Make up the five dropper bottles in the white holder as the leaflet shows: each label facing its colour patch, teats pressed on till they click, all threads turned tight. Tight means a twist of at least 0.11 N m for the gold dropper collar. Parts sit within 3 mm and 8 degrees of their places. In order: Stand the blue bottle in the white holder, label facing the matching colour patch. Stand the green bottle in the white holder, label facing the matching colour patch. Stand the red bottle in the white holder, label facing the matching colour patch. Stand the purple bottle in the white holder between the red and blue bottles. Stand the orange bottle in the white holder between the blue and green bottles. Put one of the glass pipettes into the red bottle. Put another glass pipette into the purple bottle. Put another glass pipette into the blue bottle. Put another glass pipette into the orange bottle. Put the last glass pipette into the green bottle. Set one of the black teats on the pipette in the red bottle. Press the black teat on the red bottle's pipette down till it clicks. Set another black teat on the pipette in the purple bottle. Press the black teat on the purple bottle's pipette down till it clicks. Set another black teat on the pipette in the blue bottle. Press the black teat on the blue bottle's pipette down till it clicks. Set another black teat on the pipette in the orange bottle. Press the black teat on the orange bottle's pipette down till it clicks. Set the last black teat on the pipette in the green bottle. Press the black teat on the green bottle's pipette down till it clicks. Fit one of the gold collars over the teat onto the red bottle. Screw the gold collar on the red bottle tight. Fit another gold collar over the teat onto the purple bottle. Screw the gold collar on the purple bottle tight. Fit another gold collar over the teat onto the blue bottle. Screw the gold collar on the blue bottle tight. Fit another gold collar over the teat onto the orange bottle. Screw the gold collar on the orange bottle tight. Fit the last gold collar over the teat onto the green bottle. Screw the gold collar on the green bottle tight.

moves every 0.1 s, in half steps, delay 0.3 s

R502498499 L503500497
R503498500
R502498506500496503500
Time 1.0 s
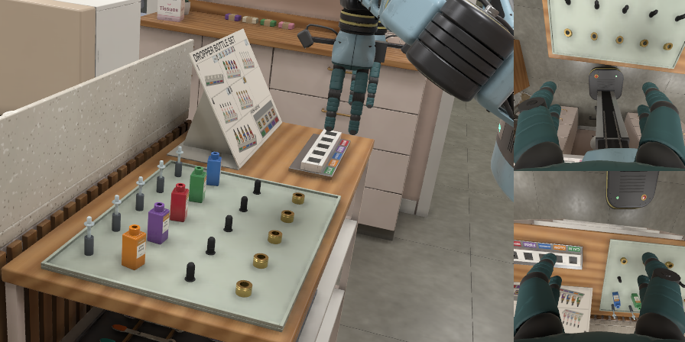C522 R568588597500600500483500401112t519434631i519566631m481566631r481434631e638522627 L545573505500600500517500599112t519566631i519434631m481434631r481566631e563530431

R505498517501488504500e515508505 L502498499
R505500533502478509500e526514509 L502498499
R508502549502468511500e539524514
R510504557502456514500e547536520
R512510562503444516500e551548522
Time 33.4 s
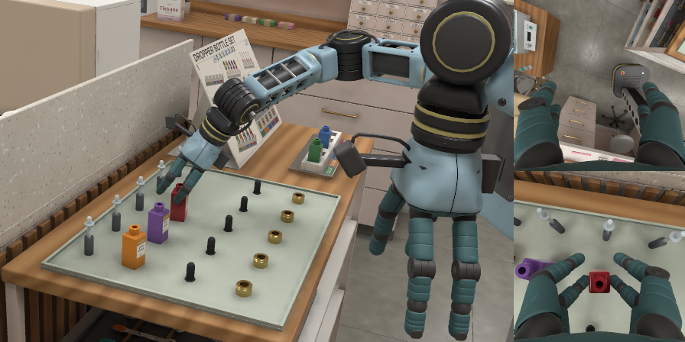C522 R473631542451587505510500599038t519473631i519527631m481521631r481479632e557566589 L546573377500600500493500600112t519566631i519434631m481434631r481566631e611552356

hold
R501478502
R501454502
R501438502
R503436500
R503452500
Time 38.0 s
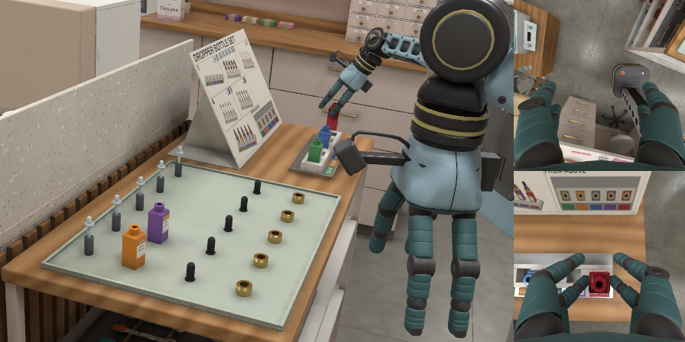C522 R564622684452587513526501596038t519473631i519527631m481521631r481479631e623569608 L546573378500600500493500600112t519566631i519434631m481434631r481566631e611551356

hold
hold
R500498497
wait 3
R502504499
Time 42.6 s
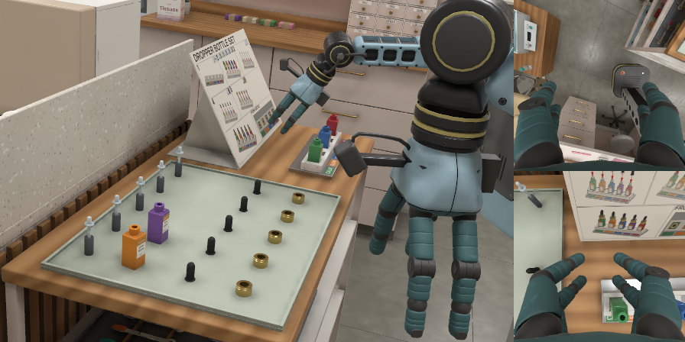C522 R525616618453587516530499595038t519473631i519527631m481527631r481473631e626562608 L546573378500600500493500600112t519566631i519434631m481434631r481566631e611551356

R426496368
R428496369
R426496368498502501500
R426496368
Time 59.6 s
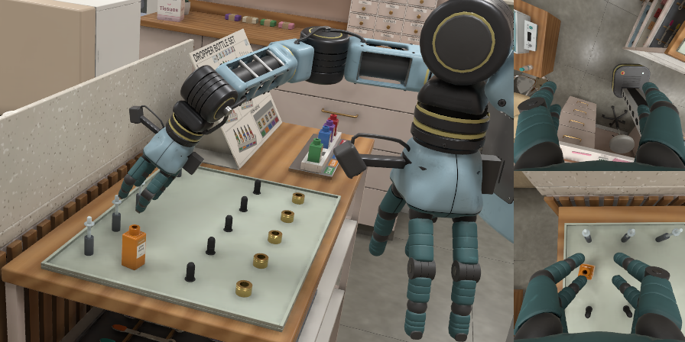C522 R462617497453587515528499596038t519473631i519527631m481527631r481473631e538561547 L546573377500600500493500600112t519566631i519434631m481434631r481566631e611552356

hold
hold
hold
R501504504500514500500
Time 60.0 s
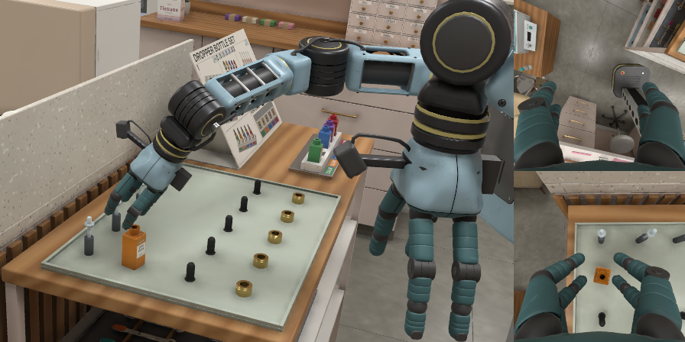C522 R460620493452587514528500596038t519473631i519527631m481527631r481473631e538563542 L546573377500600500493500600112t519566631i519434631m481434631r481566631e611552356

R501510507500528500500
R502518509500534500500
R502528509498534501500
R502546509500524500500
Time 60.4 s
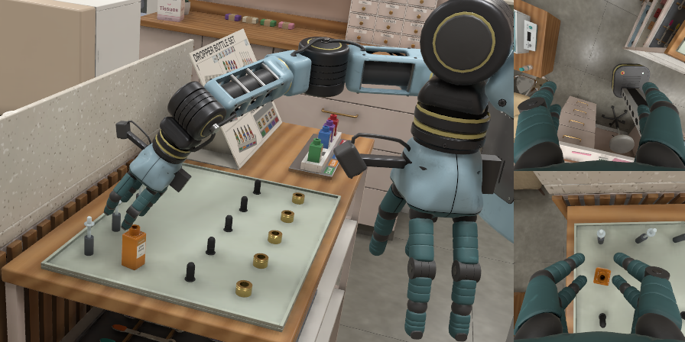C522 R460621494453587517533500594038t519473631i519527631m481527631r481473631e538563540 L546573377500600500493500600112t519566631i519434631m481434631r481566631e611552356

R504558507
R504546505
R504528505
hold
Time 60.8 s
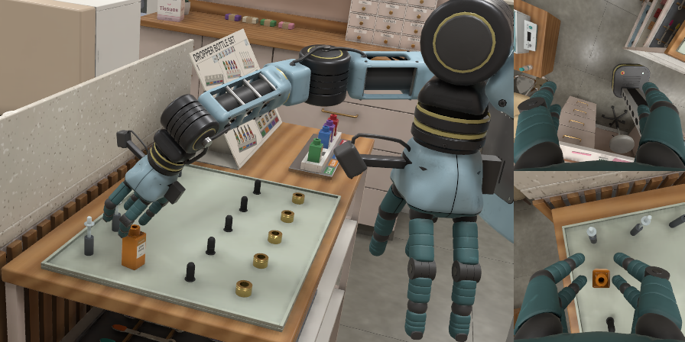C522 R460626495456587523547500588038t519473631i519527631m481527631r481473631e538565536 L546573377500600500493500600112t519566631i519434631m481434631r481566631e611552356

hold
hold
hold
hold
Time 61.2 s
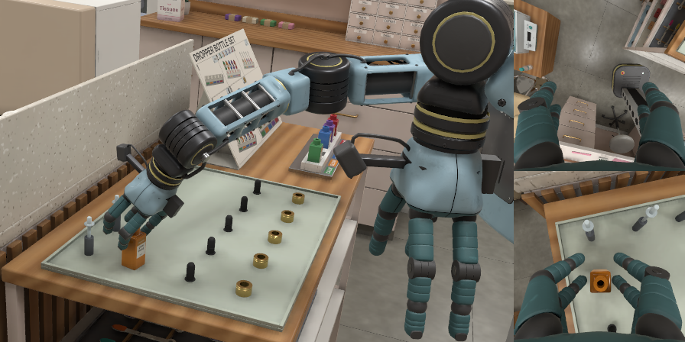C522 R460631495457587524548500588038t519473631i519527631m481527631r481473631e539568534 L546573377500600500493500600112t519566631i519434631m481434631r481566631e611552356

hold
R504498505
hold
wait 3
Rm500493500r500507500
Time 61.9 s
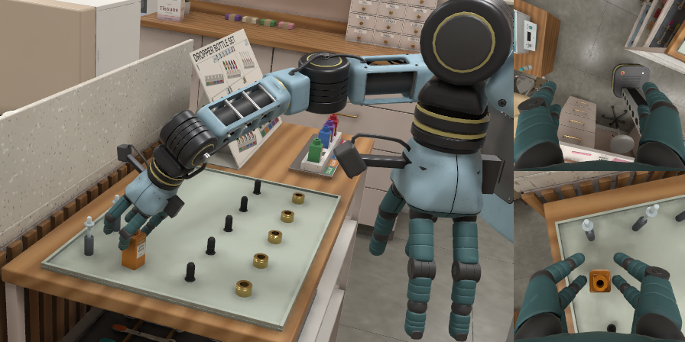C522 R460631495457587524548500588038t519473631i519527631m481527631r481473631e539568535 L546573377500600500493500600112t519566631i519434631m481434631r481566631e611552356

hold
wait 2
Rm500495499r500504499
Rm500493499r500506499
Rm500491498r500508498
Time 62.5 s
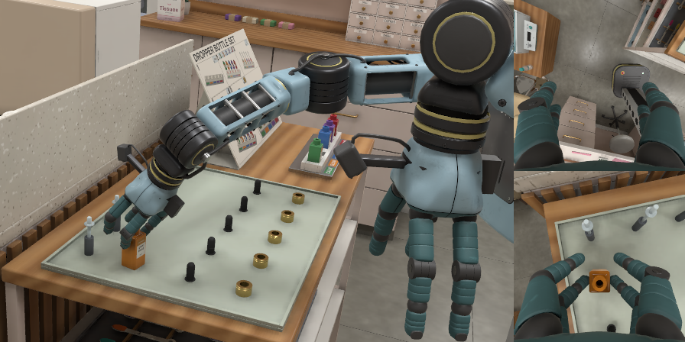C522 R460631495457587524548500588038t519473631i519527631m481521631r481478631e539568535 L546573377500600500493500600112t519566631i519434631m481434631r481566631e611552356

Rm500490498r500509498
Rm500489497r500511497
Rm500488497r500512497
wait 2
R501476502
R501454502
R503436503
R503434503
R503452503
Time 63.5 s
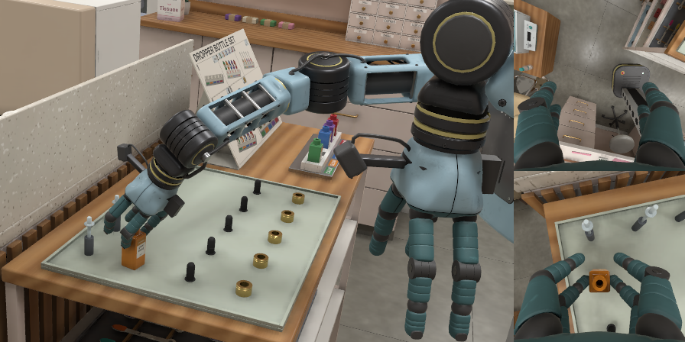C522 R460629495457587524548500588038t519473631i519527631m481521632r481479632e538567535 L546573377500600500493500600112t519566631i519434631m481434631r481566631e611552356

R503472503
hold
hold
hold
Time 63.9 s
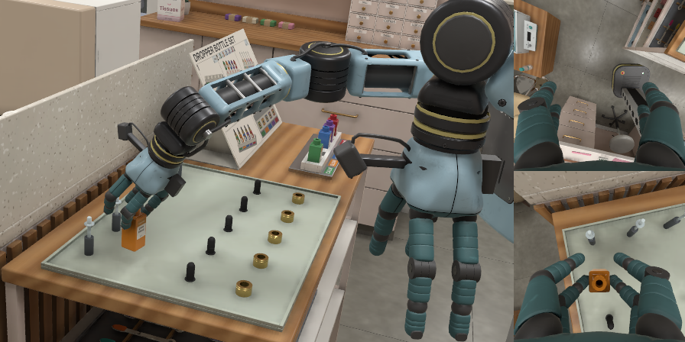C522 R460621495456587524548500588038t519473631i519527631m481521632r481479632e538564536 L546573377500600500493500600112t519566631i519434631m481434631r481566631e611552356

R519494531
R538492562500498500500
R559490595
R572488615500496500500
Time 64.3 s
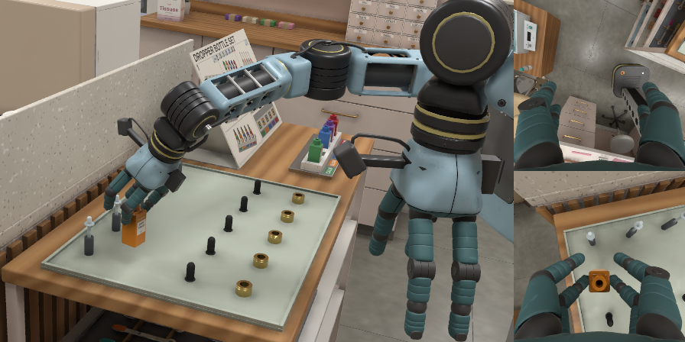C522 R460620496457587524548500588038t519473631i519527631m481521632r481479632e538563538 L546573377500600500493500600112t519566631i519434631m481434631r481566631e611552356

R580488624499496498500
R582486627499496498500
R582488627500496497500
R581488626500496497500
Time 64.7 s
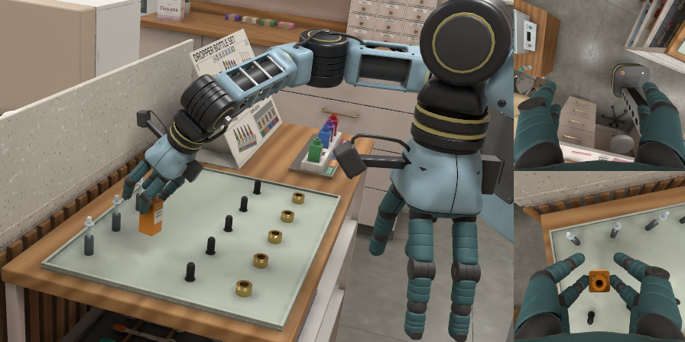C522 R469618510455586523546500589038t519473631i519527631m481521632r481479632e541560561 L546573377500600500493500600112t519566631i519434631m481434631r481566631e611552356

R580488627500496497500e581488620
R581488629500496497500
R581488629500496497500
R582486627502496499500
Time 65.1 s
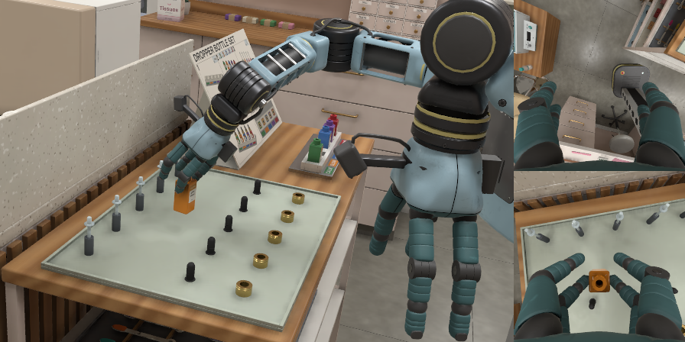C522 R481616529454586521543501590038t519473631i519527631m481521632r481479632e552558583 L546573377500600500493500600112t519566631i519434631m481434631r481566631e611552356

R581488626502496499500
R581488626502496499500
R581488626500496497500
R581486626500496497500
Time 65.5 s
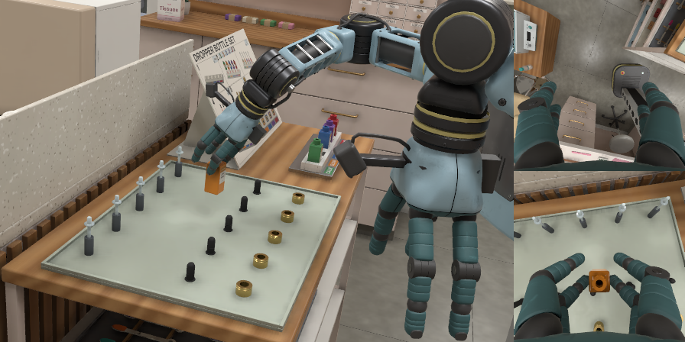C522 R494614550454586520541500591038t519473631i519527631m481521632r481479632e570558600 L546573377500600500493500600112t519566631i519434631m481434631r481566631e611552356

R581486626502496499500
R581486626500496500500
R581486626500494500500e654524506
R581486626e649524494
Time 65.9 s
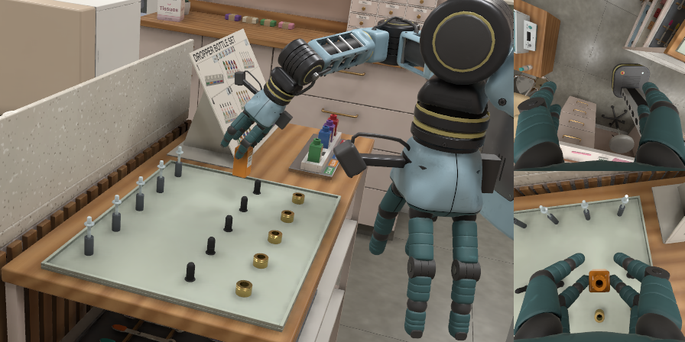C522 R506612570454587519538500592038t519473631i519527631m481521632r481479632e594561609 L546573377500600500493500600112t519566631i519434631m481434631r481566631e611552356

R581488626502496499500e636526482
R580490624502496499500e626520474
R580490624502496499500e613520468
R580490624500496500500e596518464
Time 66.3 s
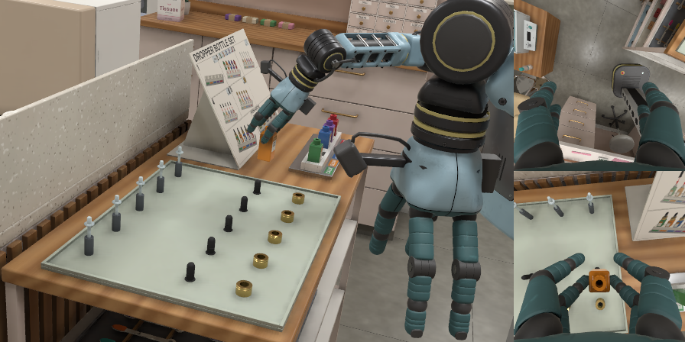C522 R518610588453587517536501593038t519473631i519527631m481521632r481479632e613563610 L546573377500600500493500600112t519566631i519434631m481434631r481566631e611552356

R580490624500496500500e585516463
R580490624501496502500e572514464
R581492626503496500500e559512467
R580496624502496499500e547512472
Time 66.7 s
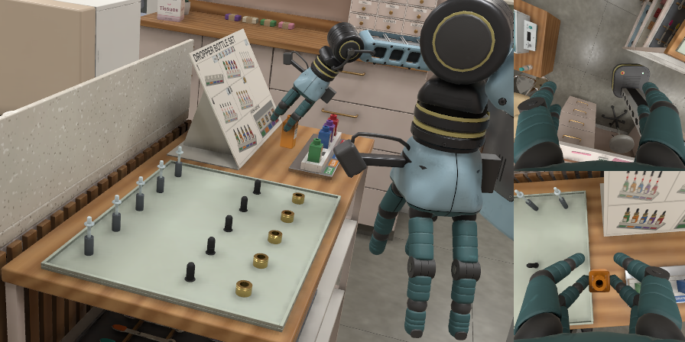C522 R532608610453587516533501594038t519473631i519527631m481521632r481479632e635567604 L546573377500600500493500600112t519566631i519434631m481434631r481566631e611551356

R576516617502496499500e530514479
R568542605500496500500
R549572574
R531588545
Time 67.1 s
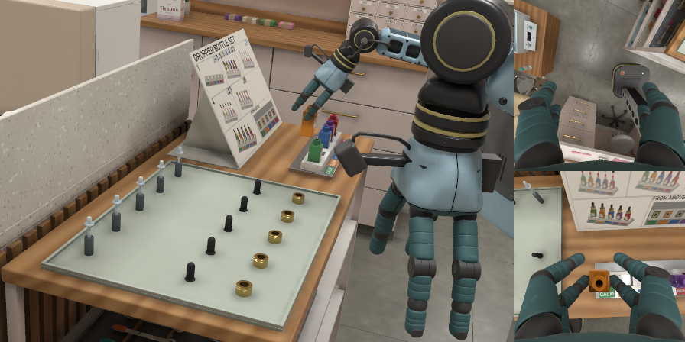C522 R544607630452587515530500595038t519473631i519527631m481521632r481479632e643569599 L546573377500600500493500600112t519566631i519434631m481434631r481566631e611551356

R516572518
hold
R504516499502500499500
R502504499
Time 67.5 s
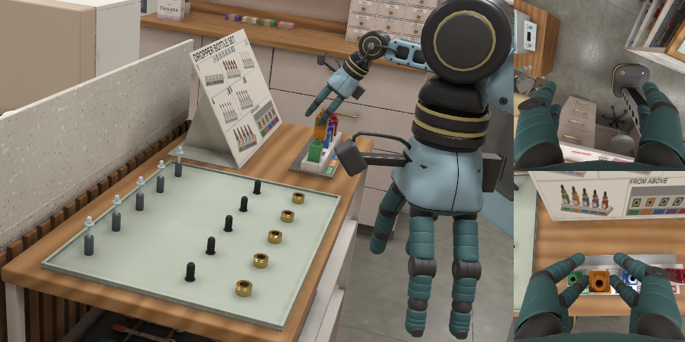C522 R552619642452587514529501596038t519473631i519527631m481521632r481479632e645572598 L546573378500600500493500600112t519566631i519434631m481434631r481566631e611551356

hold
hold
R502504499
R502508499e497508500
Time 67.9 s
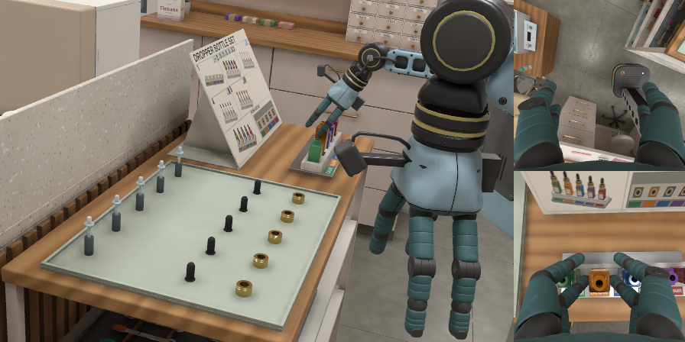C522 R552622642452587514529500596038t519473631i519527631m481521632r481479632e645571598 L546573378500600500493500600112t519566631i519434631m481434631r481566631e611551356

R502516499
R502522499
R502530499
R502536499
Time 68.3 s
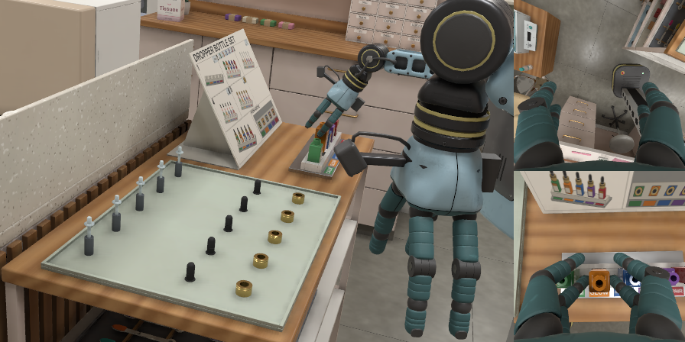C522 R552623642452587514529500596038t519473631i519527631m481521632r481479632e645572597 L546573378500600500493500600112t519566631i519434631m481434631r481566631e611551356

R502528499
hold
hold
hold
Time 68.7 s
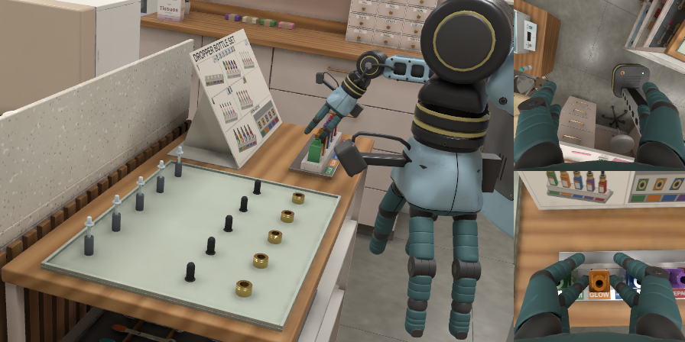C522 R552628642452587514529500596038t519473631i519527631m481521632r481479632e645573597 L546573378500600500493500600112t519566631i519434631m481434631r481566631e611551356

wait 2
Rt500502500i500498500m500508500r500495500
Rm500511500r500492500
Rm500512500r500490500
Rm500507500r500495500
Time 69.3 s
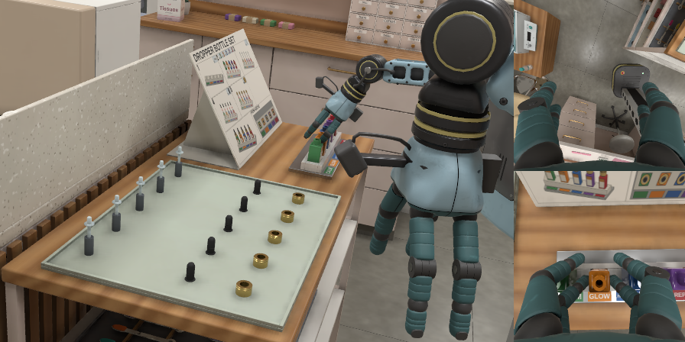C522 R552629642452587514529500596038t519473631i519527631m481521632r481479632e645573597 L546573377500600500493500600112t519566631i519434631m481434631r481566631e611551356

Rm500500499r500501500
Rm500494500r500506500
Rm500490499r500507499
Rm500495500r500504500
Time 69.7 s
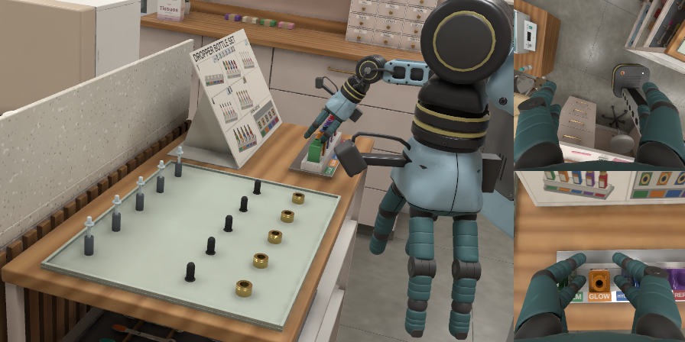C522 R552629642452587514529500596034t519475631i519525631m481531632r481471632e645573597 L546573378500600500493500600112t519566631i519434631m481434631r481566631e611551356

Rm500499500r500501500
Rr500499500
hold
Rm500501500r500498500
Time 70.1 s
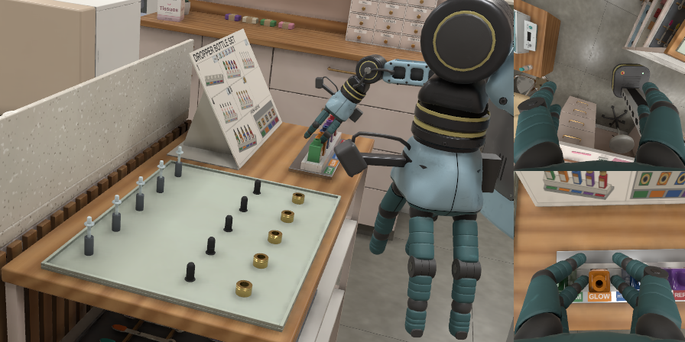C522 R552630642452587514529500596034t519475631i519525631m481524631r481477632e645573597 L546573378500600500493500600112t519566631i519434631m481434631r481566631e611551356

Rm500501500
hold
hold
hold
R500500497
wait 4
R499462498e500500500
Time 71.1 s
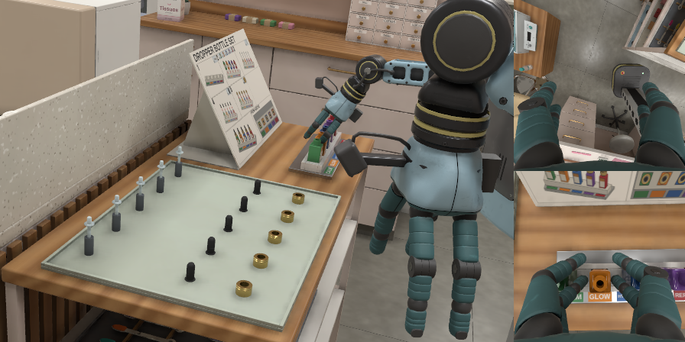C522 R552630642452587514529500596034t519475631i519525631m481525631r481475632e645573597 L546573378500600500493500600112t519566631i519434631m481434631r481566631e611551356

R492428491e503492500
R468420467501502502500e495486507
R440438441501502504500e479490516
R416462419502502506500
R402478410501504507500
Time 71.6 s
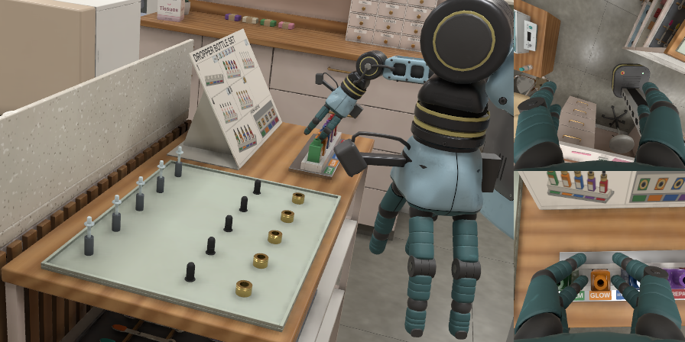C522 R551623641452587514529500596034t519475631i519525631m481525631r481475632e645572598 L546573378500600500493500600112t519566631i519434631m481434631r481566631e611551356

R399488405502504509500
R397492404e430492535
R397494401502502509500e421492535
R394492404502502509500e407490534
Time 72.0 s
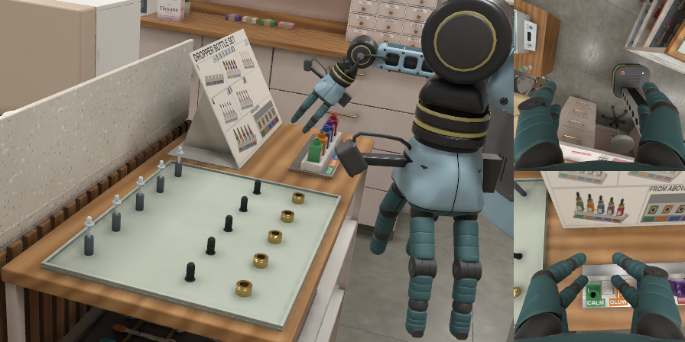C522 R538617629450585516531500595034t519475631i519525631m481525631r481475632e638570602 L546573377500600500493500600112t519566631i519434631m481434631r481566631e611551356

R390492411502502509500e394484531
R385492420502504509500
R378494434502504509500
R373494446502502509500
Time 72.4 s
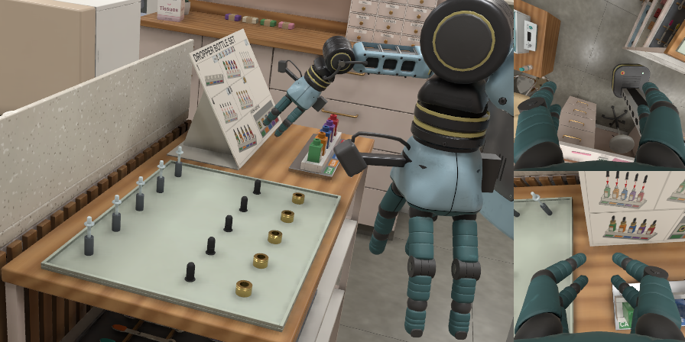C522 R520616614447583519533500595034t519475631i519525631m481525631r481475632e624568608 L546573378500600500493500600112t519566631i519434631m481434631r481566631e611551356

R368494459502502509500
R365494464502502509500
R363494468502504509500
R366498471502504509500
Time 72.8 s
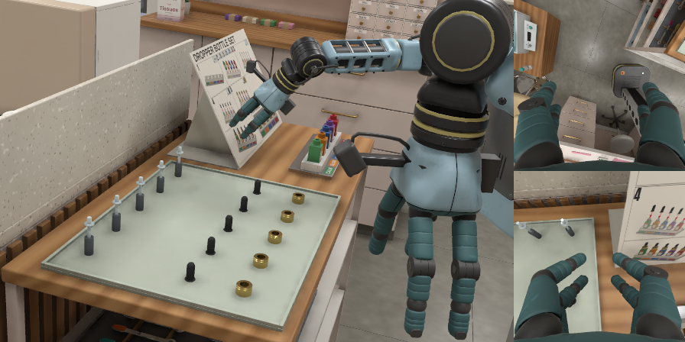C522 R503615604445581520534500594034t519475631i519525631m481525631r481475632e608564610 L546573378500600500493500600112t519566631i519434631m481434631r481566631e611551356

R383516475502502509500
R405532480504502507500
R440532489
hold
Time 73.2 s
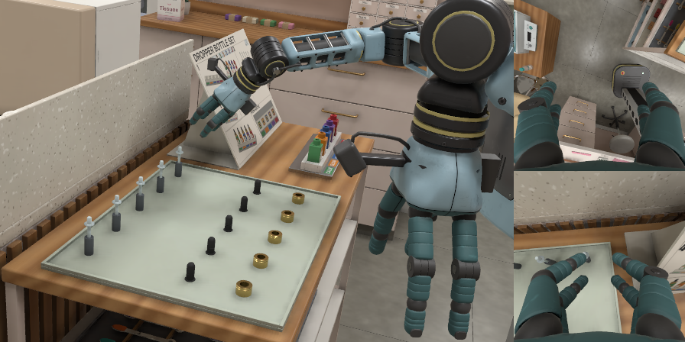C522 R478615599442578523536500593034t519475631i519525631m481525631r481475632e581559605 L546573377500600500493500600112t519566631i519434631m481434631r481566631e611552356

R492506499500500503500
hold
R501500502
R501500502
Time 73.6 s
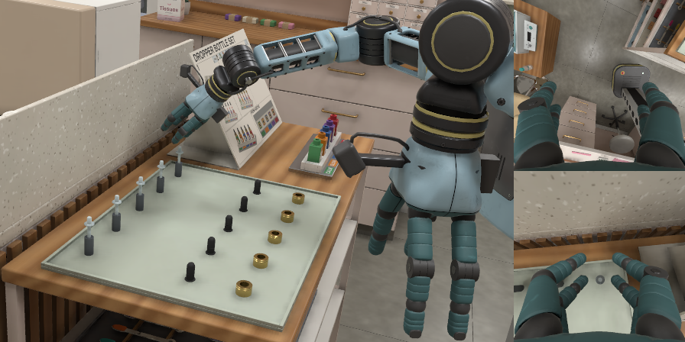C522 R468619597441577524537499593034t519475631i519525631m481525631r481475632e573559602 L545573377500600500493500600112t519566631i519434631m481434631r481566631e611552356

R501514502
R504536502
R504544502
R504534502
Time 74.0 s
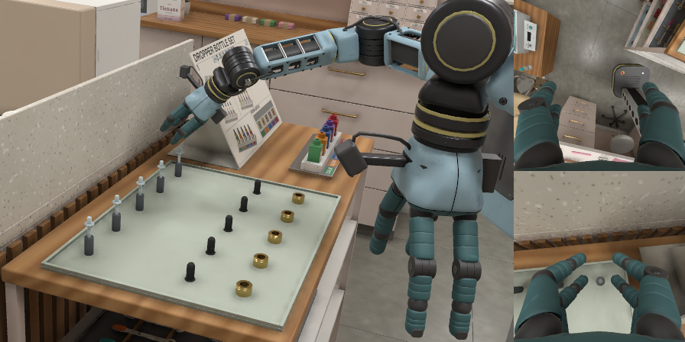C522 R468620597440577524537500593034t519475631i519525631m481525631r481475632e573559602 L546573377500600500493500600112t519566631i519434631m481434631r481566631e611552356

hold
hold
hold
hold
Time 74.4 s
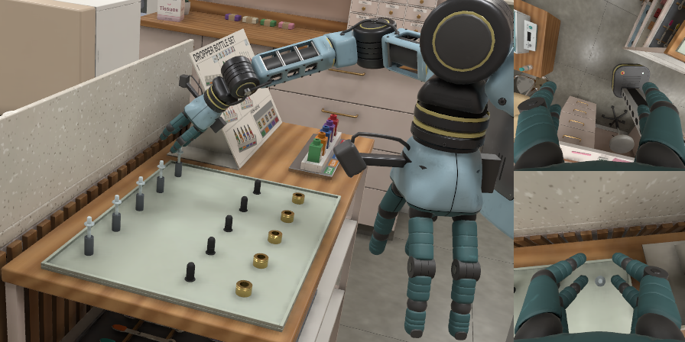C522 R468626597440577524537500593034t519475631i519525631m481525631r481475632e572561601 L546573377500600500493500600112t519566631i519434631m481434631r481566631e611552356

Rm500493500r500507500
Rm500496501r500504501
Rm500496501r500504501
Rm500495501r500505501
Rm500494500r500506500
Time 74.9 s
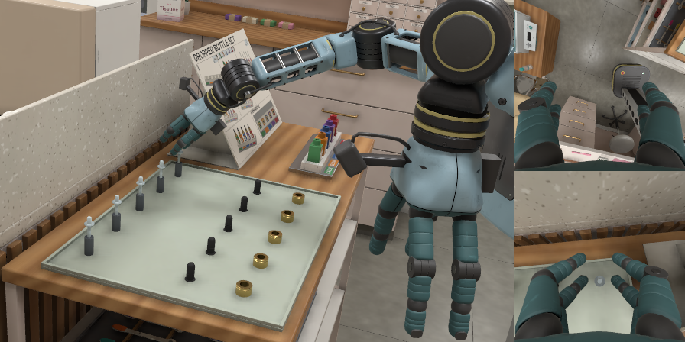C522 R468626597440577524537500593034t519475631i519525631m481523632r481478632e572561601 L546573377500600500493500600112t519566631i519434631m481434631r481566631e611552356

Rm500494500r500507500
Rm500493499r500507499
Rm500493499r500507499
Rm500493499r500506499
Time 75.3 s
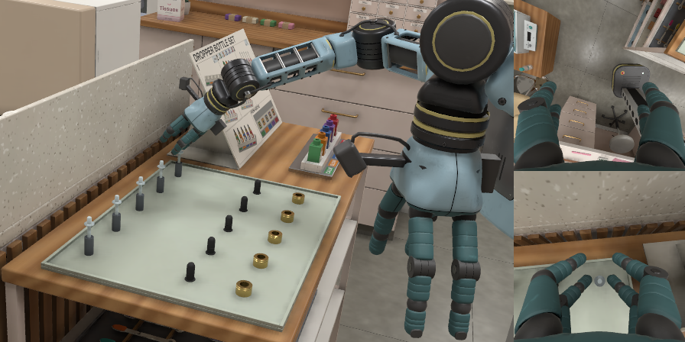C522 R468626597440577524537500593034t519475631i519525631m481517632r481483633e572561601 L546573377500600500493500600112t519566631i519434631m481434631r481566631e611552356

hold
Rm500495499r500504499
Rm500493498r500507498
Rm500491497r500509497
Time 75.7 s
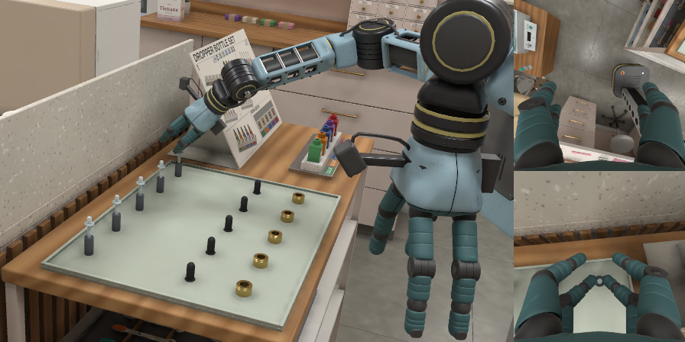C522 R468626597440577524537500593034t519475631i519525631m481511632r481489632e572561601 L546573377500600500493500600112t519566631i519434631m481434631r481566631e611552356

Rm500490496r500510496
R502486499r500510496e499490498 Le498496501
R500460500
R500450500
R503462500
hold
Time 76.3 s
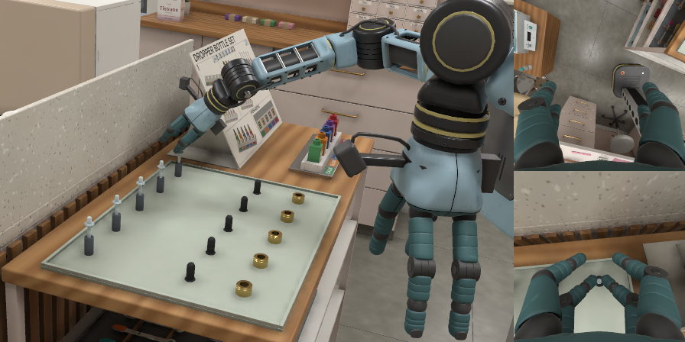C522 R468625597440577524537500593034t519475631i519525631m481510632r481490632e572560601 L546573377500600500493500600112t519566631i519434631m481434631r481566631e611551356

hold
hold
hold
R510462502
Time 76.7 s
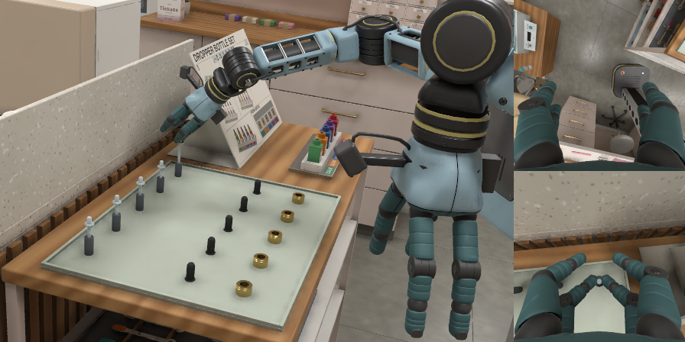C522 R468620597440577524537500593034t519475631i519525631m481510632r481490632e573559602 L546573377500600500493500600112t519566631i519434631m481434631r481566631e611551356

R525430504500502500500
R560422511500504500500
R598436518500506500500
R625452524500508500500
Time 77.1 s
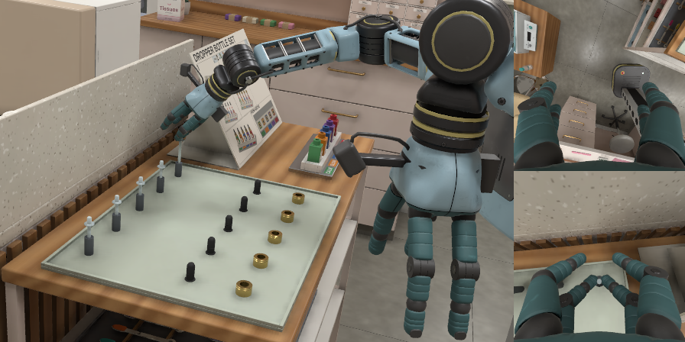C522 R469615597440577524537500593034t519475631i519525631m481510632r481490632e575558603 L545573377500600500493500600112t519566631i519434631m481434631r481566631e611551356

R637460529500508500500
R641464531500508500500
R639468535500508500500e631542510
R636470546500510497500e630548500
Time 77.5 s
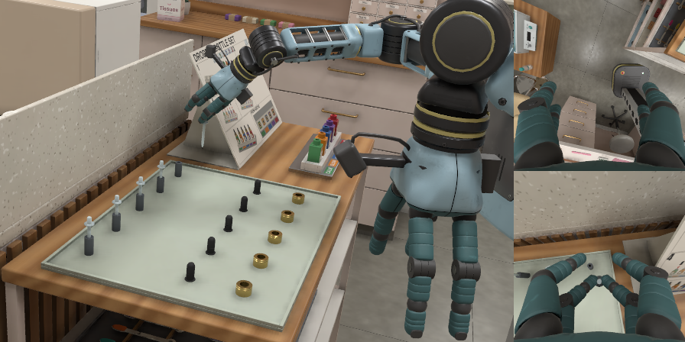C522 R486606600441576526540500592034t519475631i519525631m481510632r481490632e592560609 L546573377500600500493500600112t519566631i519434631m481434631r481566631e611551356

R629476560500510497500
R617484579499510498500
R606490596499510498500
R596494610499510498500
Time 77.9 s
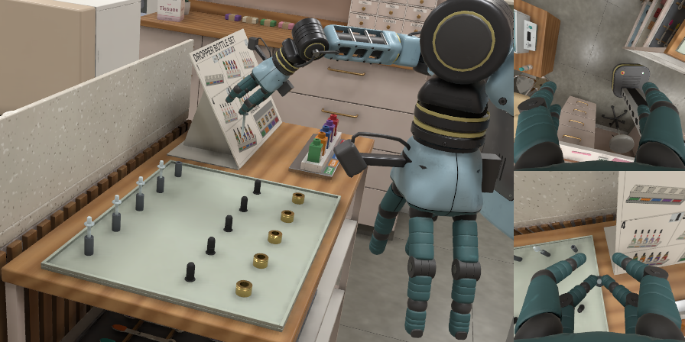C522 R508601607442576529544500590034t519475631i519525631m481510632r481490632e614567610 L546573377500600500493500600112t519566631i519434631m481434631r481566631e611551356

R590496618502510499500e577530470
R588496622502510499500
R586498622502510499500
R586498622500510500500e546514476
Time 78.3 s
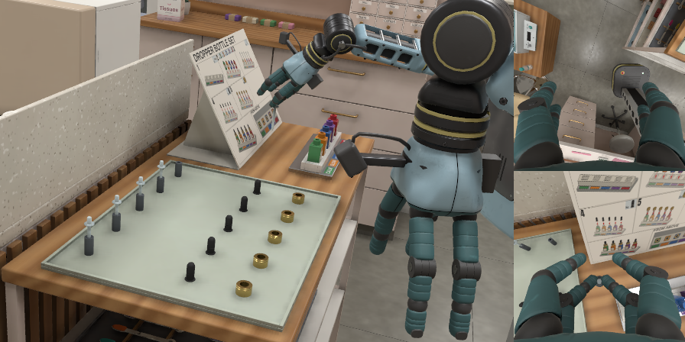C522 R524600624444576531549501587034t519475631i519525631m481510632r481490632e630572605 L546573377500600500493500600112t519566631i519434631m481434631r481566631e611551356

R583498622500510500500e535512480
R583498622500510500500e524512485
R583498622502510499500e516510488
R586500622502510499500
